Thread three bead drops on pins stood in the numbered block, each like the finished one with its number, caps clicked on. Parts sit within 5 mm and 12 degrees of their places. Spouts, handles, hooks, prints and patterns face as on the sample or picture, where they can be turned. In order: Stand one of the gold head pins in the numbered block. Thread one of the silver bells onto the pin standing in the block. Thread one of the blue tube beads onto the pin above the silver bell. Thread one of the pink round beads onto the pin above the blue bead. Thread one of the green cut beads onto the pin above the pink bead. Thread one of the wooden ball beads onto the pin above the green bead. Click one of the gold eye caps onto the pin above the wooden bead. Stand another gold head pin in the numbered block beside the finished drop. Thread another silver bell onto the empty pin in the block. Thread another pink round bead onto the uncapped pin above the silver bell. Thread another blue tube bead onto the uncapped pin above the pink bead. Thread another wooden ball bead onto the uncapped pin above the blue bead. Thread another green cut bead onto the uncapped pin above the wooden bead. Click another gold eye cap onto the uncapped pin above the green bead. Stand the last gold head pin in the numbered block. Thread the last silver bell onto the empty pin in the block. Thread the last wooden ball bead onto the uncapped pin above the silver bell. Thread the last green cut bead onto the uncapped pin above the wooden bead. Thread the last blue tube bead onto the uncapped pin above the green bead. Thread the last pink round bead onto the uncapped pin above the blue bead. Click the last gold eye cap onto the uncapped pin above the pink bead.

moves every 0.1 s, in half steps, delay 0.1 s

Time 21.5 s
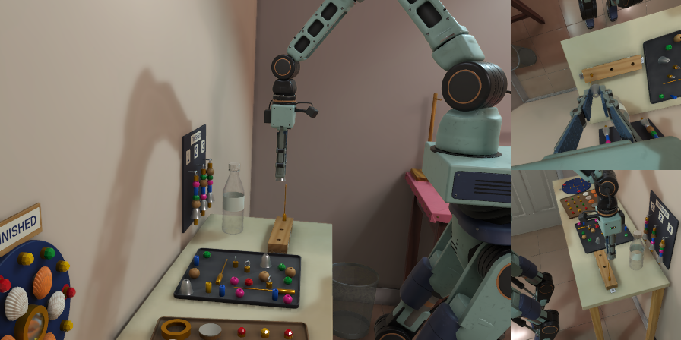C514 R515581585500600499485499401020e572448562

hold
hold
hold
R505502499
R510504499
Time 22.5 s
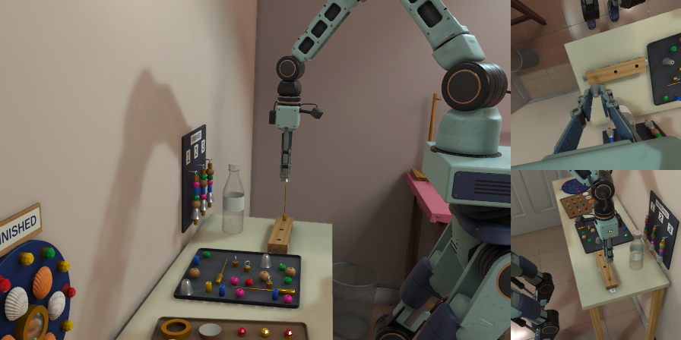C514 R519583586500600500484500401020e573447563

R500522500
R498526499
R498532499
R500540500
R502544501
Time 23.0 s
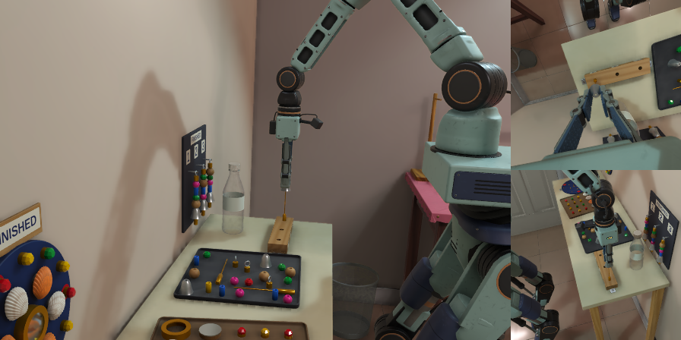C514 R519591585501600500485500401020e569452565

R500556500
R500568500
R502572501
R503566499
R501544498
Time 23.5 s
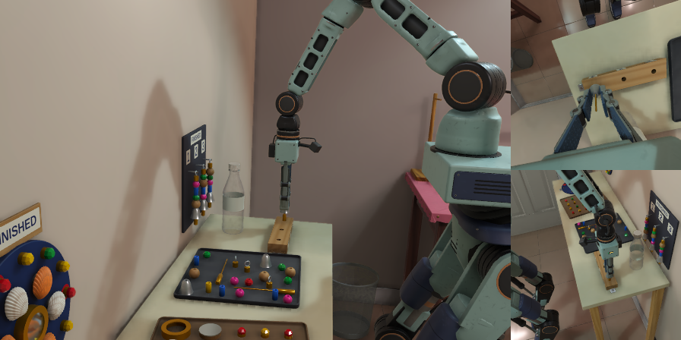C514 R520609586501600500485500401020e560462569

R500526500501500503511
hold
R502502501500500500500
R500500500
hold
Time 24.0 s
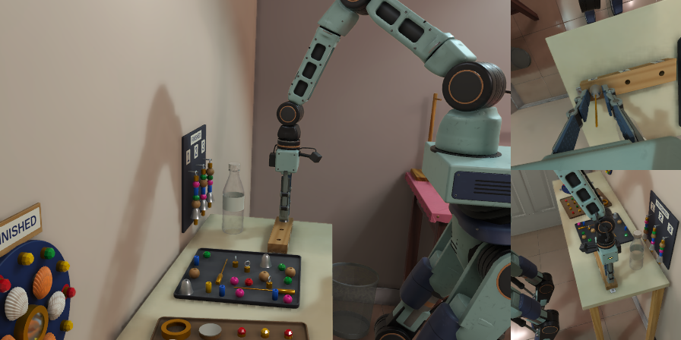C514 R519612586500600500485500401031e559465570

hold
R513496498
R527492493
R533488480
R531488463500498500491
R518490434500494500500
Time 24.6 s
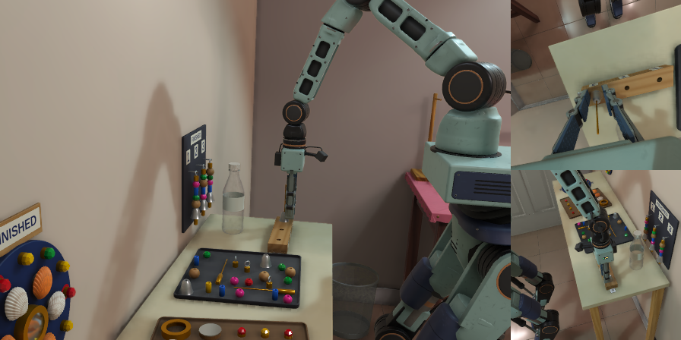C514 R524611583500600500485500401031e560462569

R505492410498492499500
R493494398499490497500
R485496396501488498500
R484498395500488500500
R481498395500488500500
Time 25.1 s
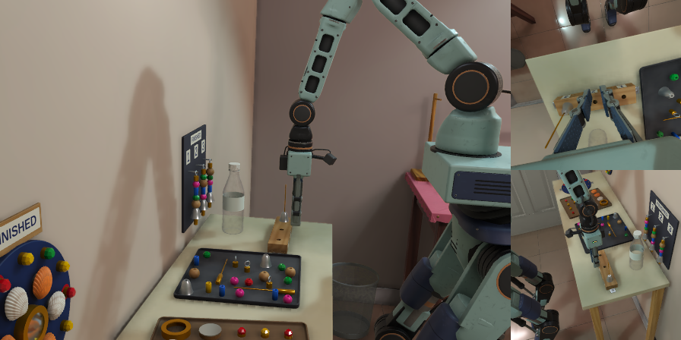C514 R525609560500600500493500400022e555456554

R479498399498488499500
R479498399498488499500
R479498399498488499500
R480498397500488500500
R480500397500488500500
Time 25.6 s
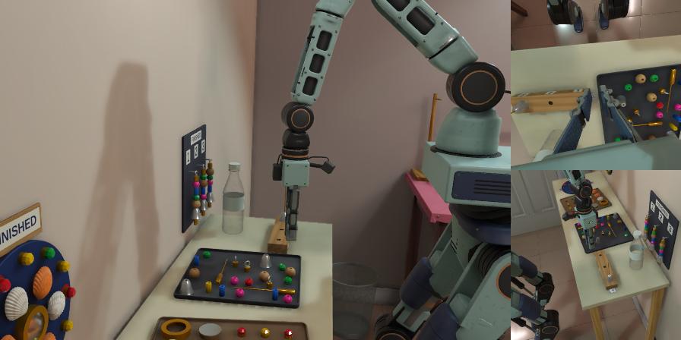C514 R518608530500600500505500400022e548455530

R480498397499486502500e489506444
R479498399497486501500e490508450
R478498401498488499500e493510445
R478500396500488500500e494514443
R480500397500488500500e494516443
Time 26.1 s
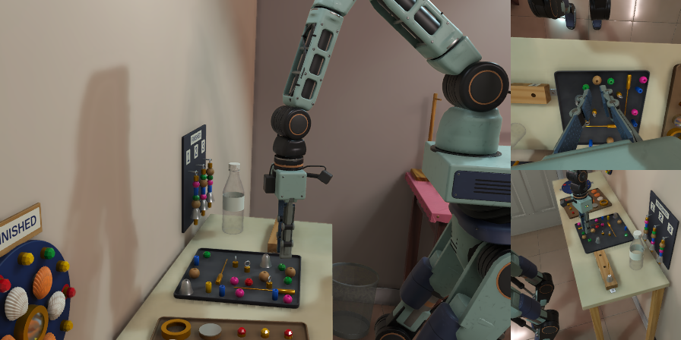C514 R512608505500600500516500401022e546457517

R481504403500490500500
R482508413499492502500
R487514436
R493514465
R497510486
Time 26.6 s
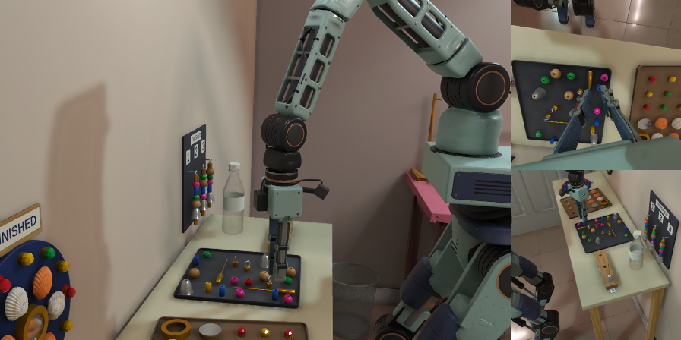C514 R507609480500600501524501403022e544462502

hold
hold
hold
R499514502
R496528502
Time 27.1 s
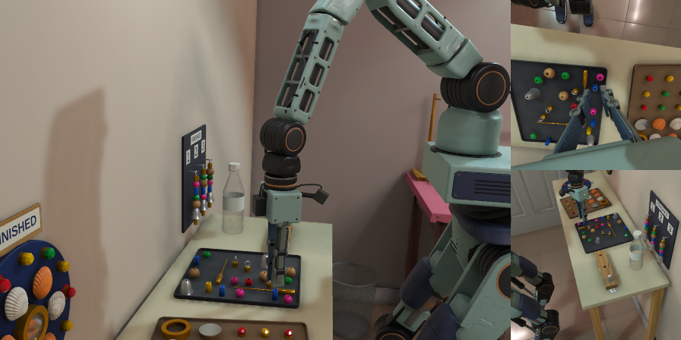C514 R507611479499600500524500403022e543464501

R497534501
R497528501
R500516500
hold
R502500501
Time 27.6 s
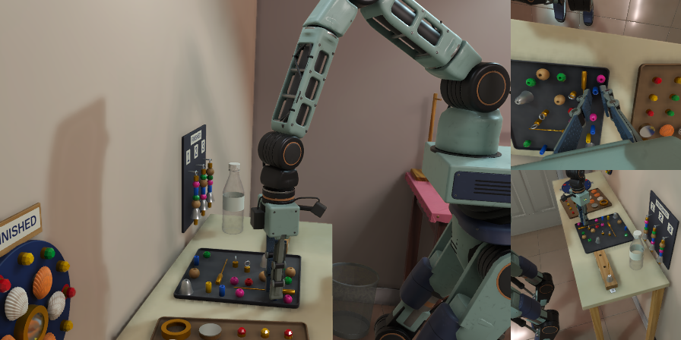C514 R506617479500600500524500403022e541469500

R502500501498500499478
hold
hold
R500500500
hold
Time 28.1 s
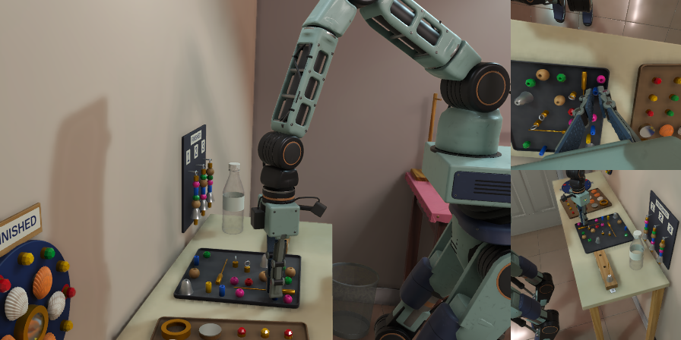C514 R507617479500600499524499403012e540469501

hold
hold
hold
R500488500
R500472504
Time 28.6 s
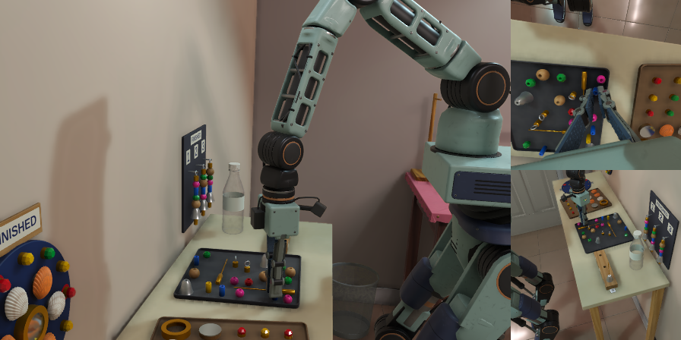C514 R507617479500600499524499403011e541468501

R502460524
R504454549500502500500
R507456574501506498500
R510460589501510498500
R509466598500512500500
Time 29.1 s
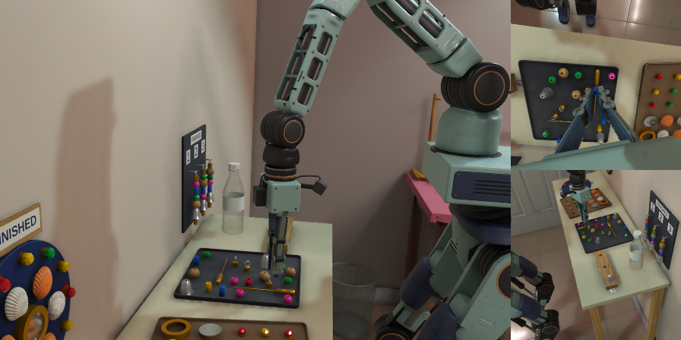C514 R507607489500600500522500402011e545460509

R508470600500512500500
R509474598501512498500
R511474599501512498500
R511474599503512499500
R510474601502512501500
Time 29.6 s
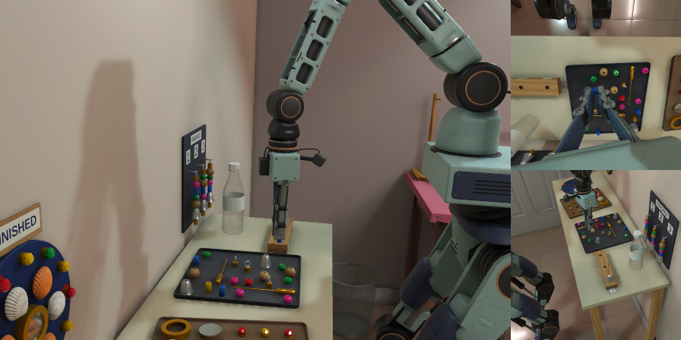C514 R510599516500600499511499401011e552452527

R508474600500512500500
R508474600501510498500
R509474598501510498500
R510474601500512500500
R508474600502512501500
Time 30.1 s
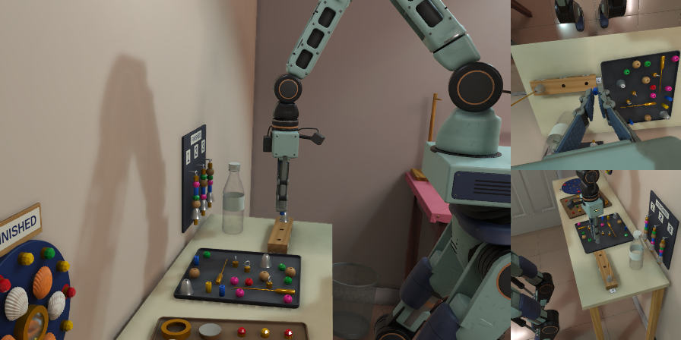C514 R513591543500600499500499400011e560447542

R508474600502512501500
R509474598501512498500
R508476600501512498500e527500544
R508476596500510500500
R509478587502506501500
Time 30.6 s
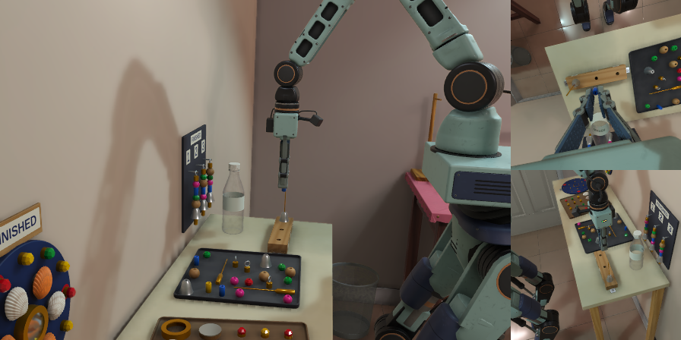C514 R516584571500600500488500401011e568446554

R506484564502504501500
R503490539
R501496517
R501498505
R500500500
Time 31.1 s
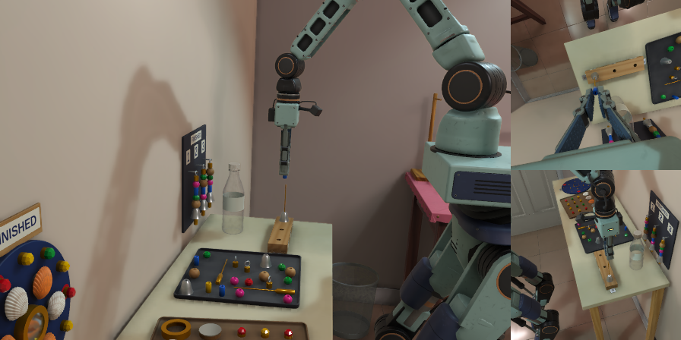C514 R518580586500600500485500401011e572446560

hold
hold
R503504499
R504508498
R504514498
R503516499
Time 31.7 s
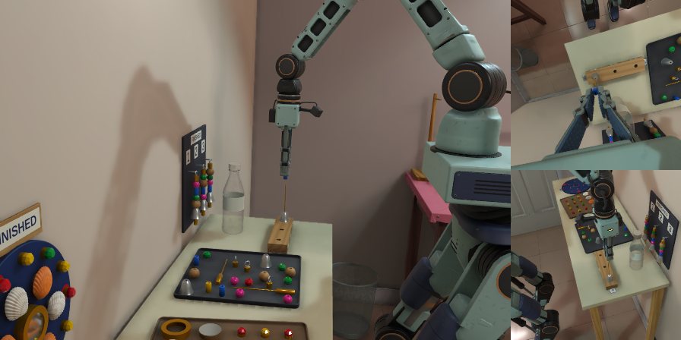C514 R518581586500600500485500401011e572446560

R502518501
R500518500
R500512500
hold
R500500500
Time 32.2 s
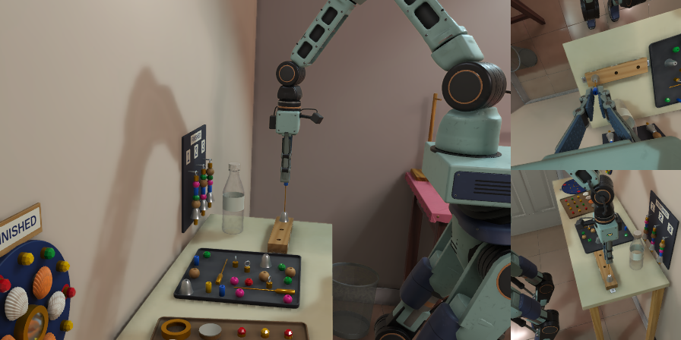C514 R519586586500600500485500401011e570448561

hold
R500502500
R500512500
R500524500
R500544500
R500562500
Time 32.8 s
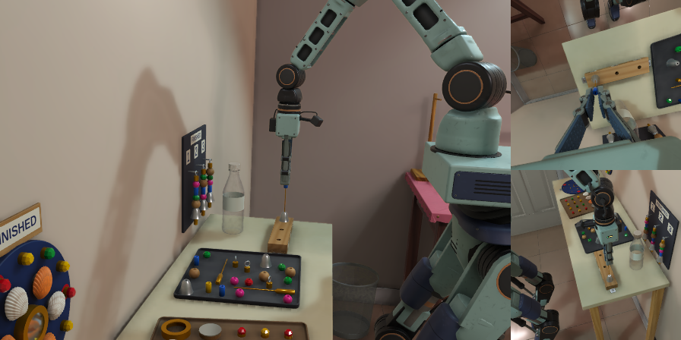C514 R519588586500600500485500401011e569450562

R500568500
R503562499
R503544499
R500526500500500500512
R500510500
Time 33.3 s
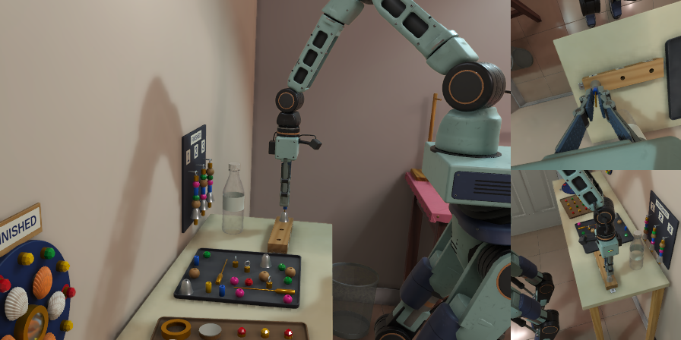C514 R519604586500600500485500401011e561459566

hold
hold
hold
hold
R489492503
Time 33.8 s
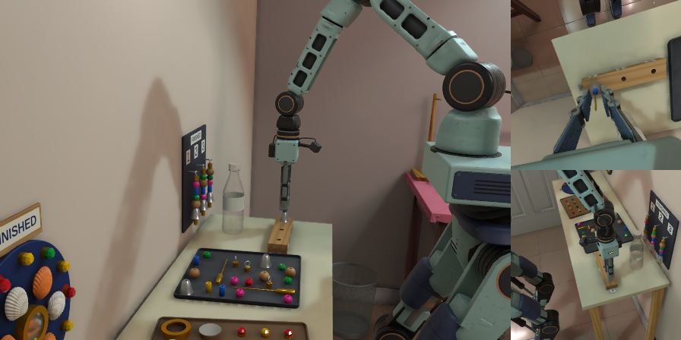C514 R519605586500600500485500401023e560460567

R476482502
R462474494
R454470480500502500504
R451476452500508500500
R456488425500512500500
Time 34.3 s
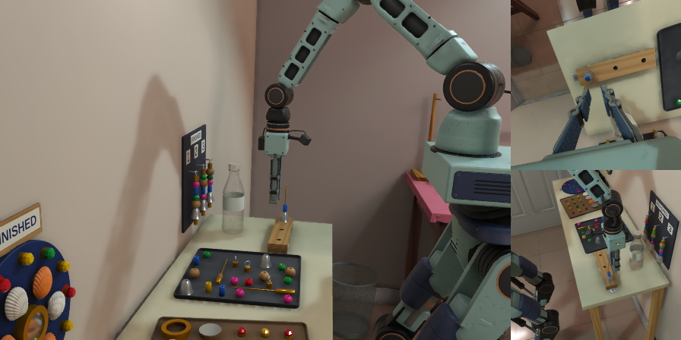C514 R509599581500600500483500402027e558459562

R463498406500516500500
R469504400500518500500
R473508398500518500500
R477510398500518500500
R478512396500518500500
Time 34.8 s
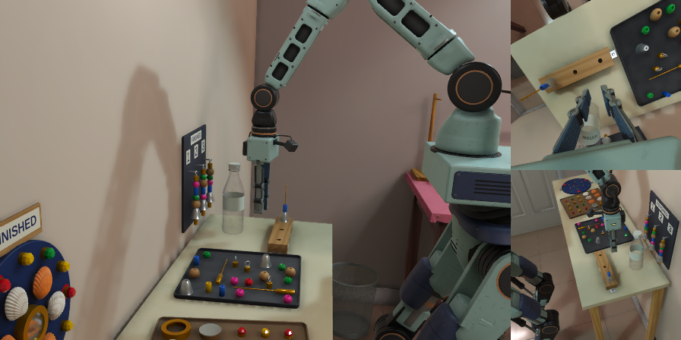C514 R500600554500600500467500406027e549458545

R478512396500518500500
R478512396500518500500
R478510396500518500500
R477510398500518500500
R475512397500518500500
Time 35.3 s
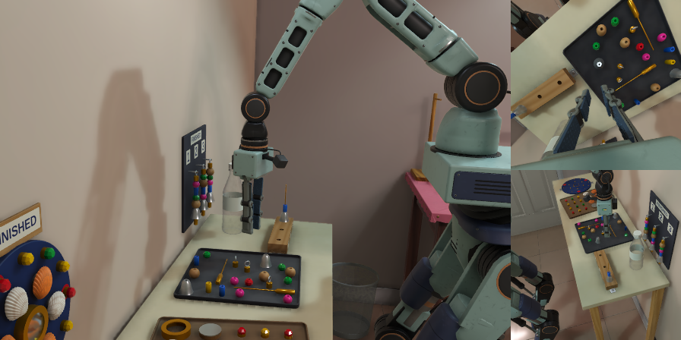C514 R494603529500600500453500412027e544460529

R478512396500518500500
R477514398499518502500
R478516403497516501500e488526446
R480520412498512499500e486528452
R487520436500508500500e489526463
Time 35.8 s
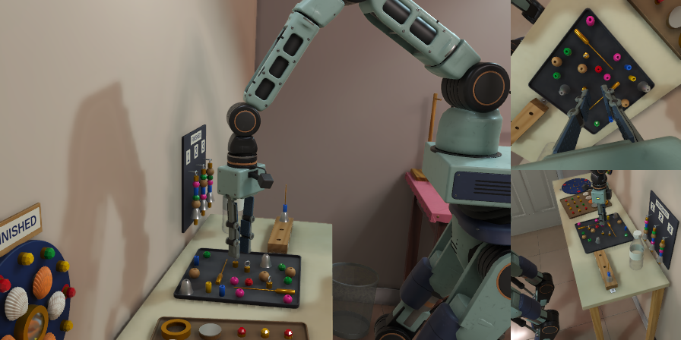C514 R488607502501600500439500421027e540466510

R492520463
R497512486
hold
hold
hold
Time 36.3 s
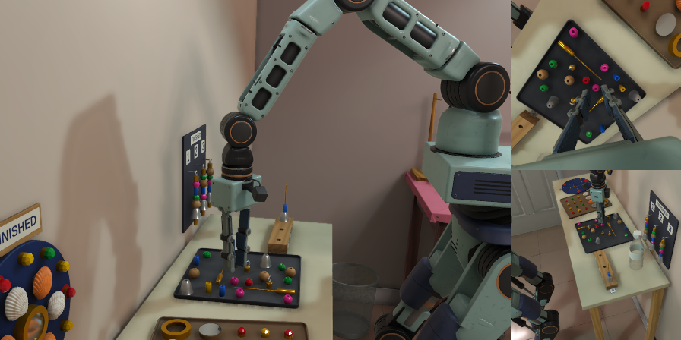C514 R486610494500600500437500422027e538470505

R500508500
R499520502
R499534502
R499540502
R500534500
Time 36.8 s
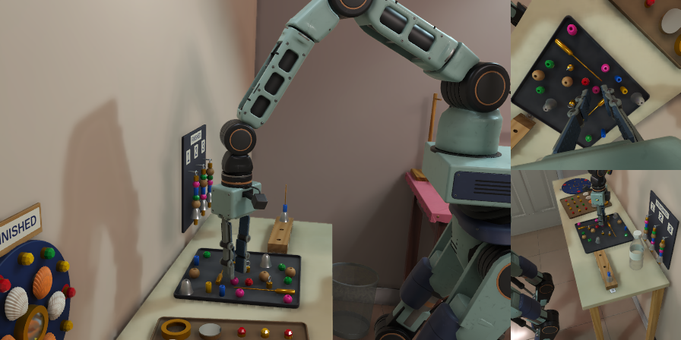C514 R486615495500600500437500422027e537473505

R500522500
hold
hold
R500500500500500500473
hold
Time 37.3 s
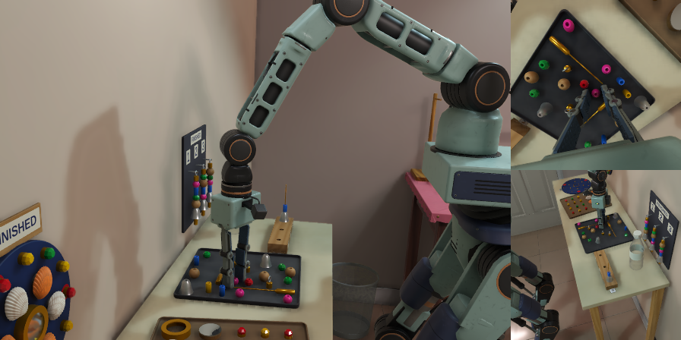C514 R486619495500600500437500422025e535477504

hold
hold
hold
hold
hold
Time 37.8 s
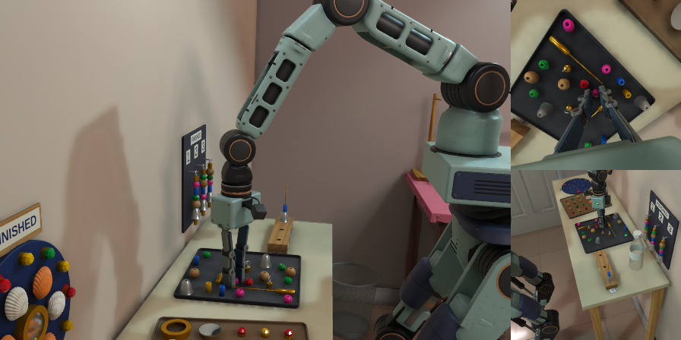C514 R486619495500600500437500422017e535477504

hold
R502486501
R501472505
R508458526500498500500
R515452549500494500500
R525454571500490500500
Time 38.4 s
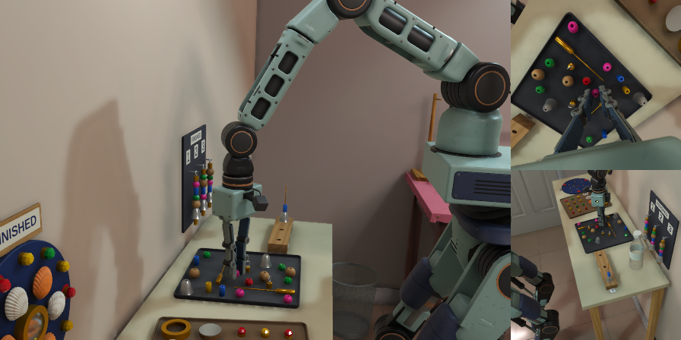C514 R487614497500600500438500422017e537472506

R529458585500486500500
R531464593500484500500
R533468594499484497500
R532470596501482498500
R532470596500482500500
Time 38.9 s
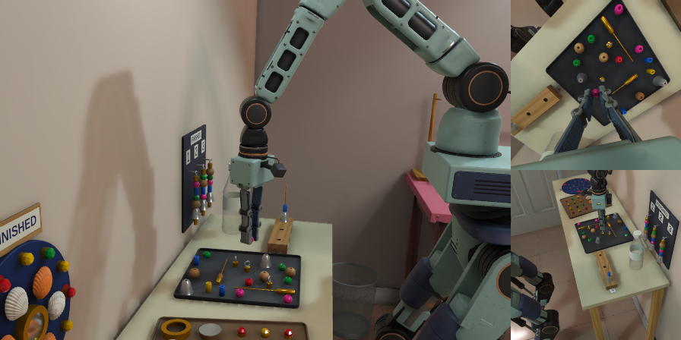C514 R496602522500600500450500413017e545458526

R532470596500482500500
R532470596501482498500
R533472594501484498500
R532472596500484500500
R533472597500482500500
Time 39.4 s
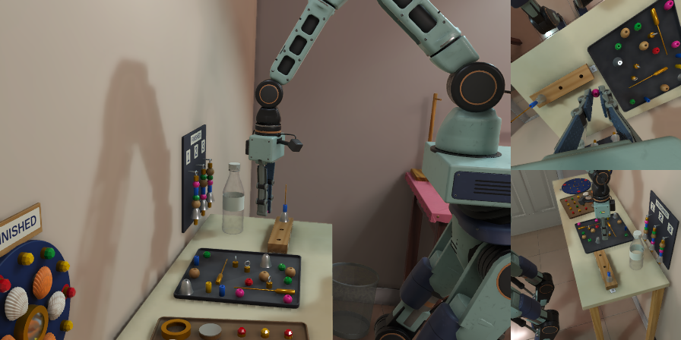C514 R504595545500600500463500407017e553452539

R532472596501482498500
R532470596501482498500
R533470594500484500500
R532472591502486501500
R527476584502488501500
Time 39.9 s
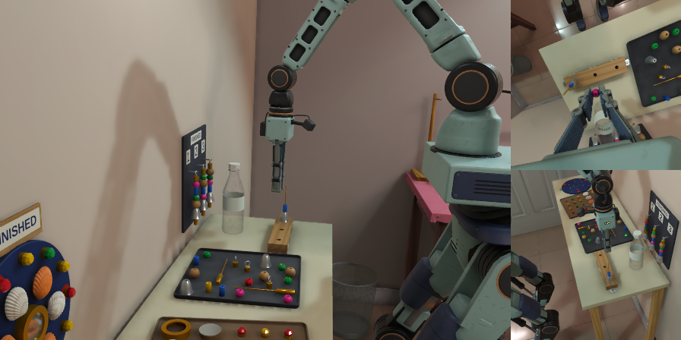C514 R514586574500600499480499402017e567447555

R520482561
R512488538501498498500
R506494517
hold
R500500500500500500500
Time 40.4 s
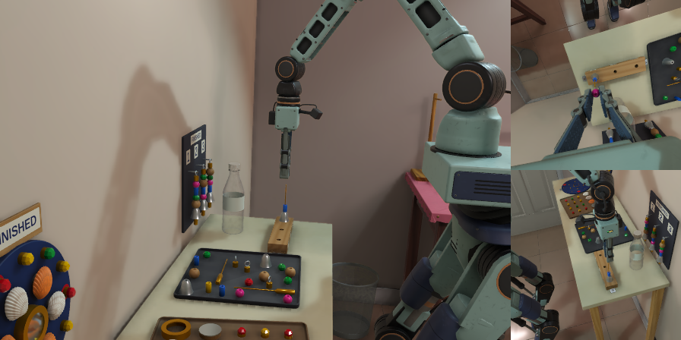C514 R518582586500600500485500401017e570447559

hold
hold
R502506501
R504510500
R507514500
R505516499
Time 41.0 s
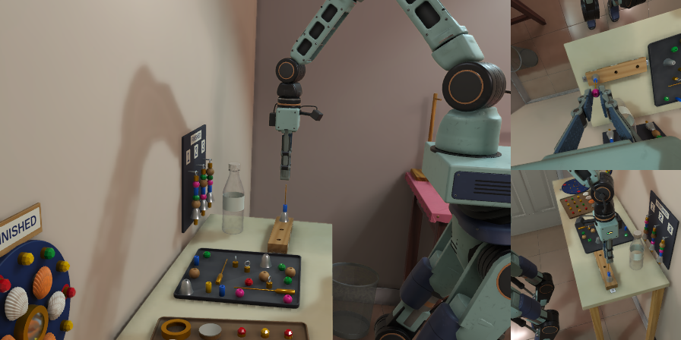C514 R519584586500600500485500401017e570447559

R503520499
R500520500
hold
hold
hold
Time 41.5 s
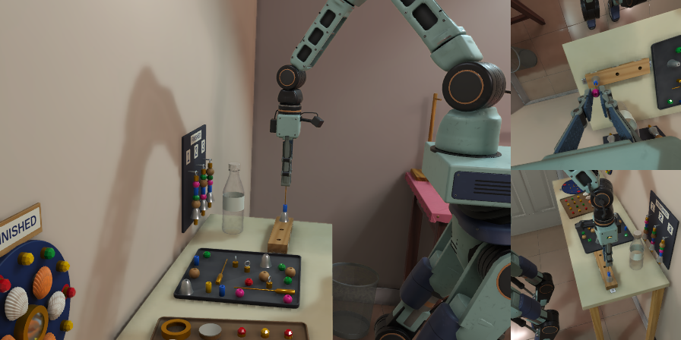C514 R519588586500600500485500401017e568449561

hold
R500516500
R500532500
R500552500
R501562498
R503552499
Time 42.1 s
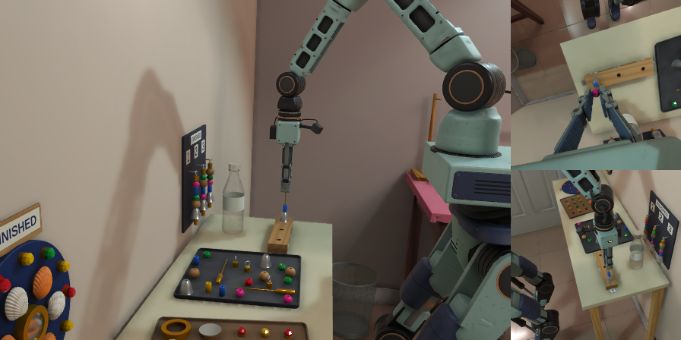C514 R519594586500600500485500401017e565453563

R502532501502500501512
R502514501
R501504498
hold
hold
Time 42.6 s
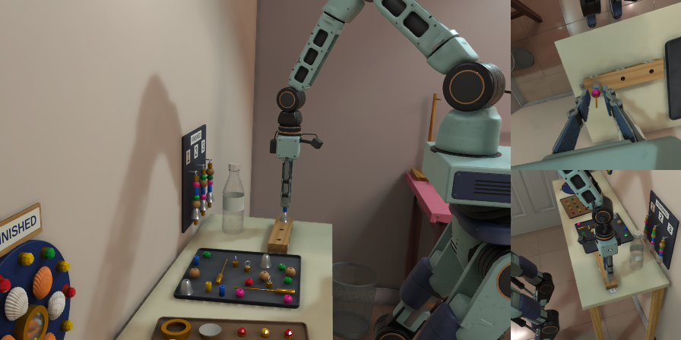C514 R520602586500600500485500401029e561458564

hold
R513496498
R526492495
R532490482
R530492465498502499500
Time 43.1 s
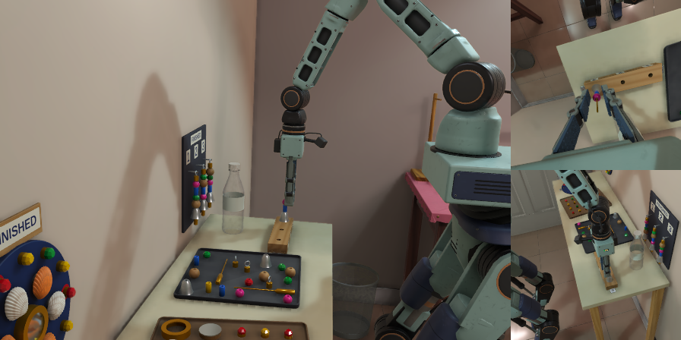C514 R524601584500600500485500401029e563455563

R517498436498506499500
R503502413500508500500
R492506400500510500500
R485508400500512500500
R479510399498512499500
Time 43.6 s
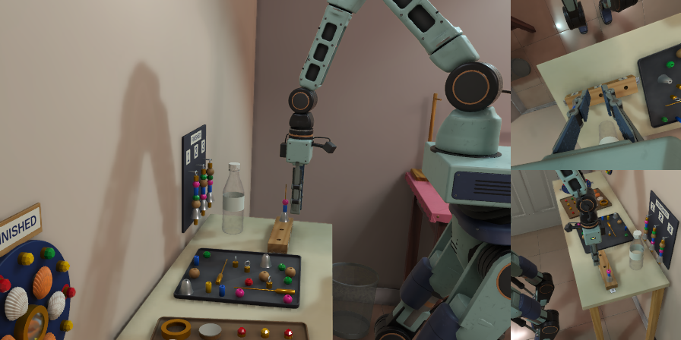C514 R525601564500600500478500402029e560451553

R477510398498512499500
R477510398500512500500
R479510399500512500500
R478512401500512500500
R475514401498512499500
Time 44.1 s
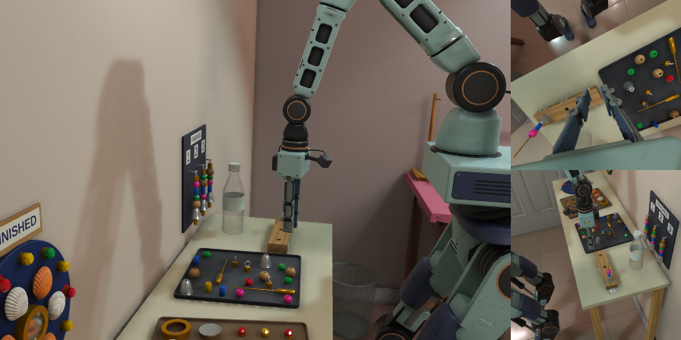C514 R519604536500600500467500406029e552452534

R476516407498510499500
R480518416500508500500
R486520441499506502500
R494518466
R496510488
